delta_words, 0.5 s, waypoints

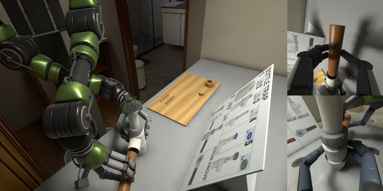R -70 458 399, 20 34 -92, -98 0 -21, 49, tips 0 -32 145, 12 34 147, -12 34 146. L -96 453 246, 63 77 -9, -76 64 11, 24, tips 0 20 144, 12 -21 146, -12 -21 146. Base. Camera 544, -6 59 81, 100 10 0

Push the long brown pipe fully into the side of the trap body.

R down 1 tipaway 0 close 15t500531489i500471491m500471491 L right 2 down 1 away 6 close 15t500472487i500527488m500526489 B500500500
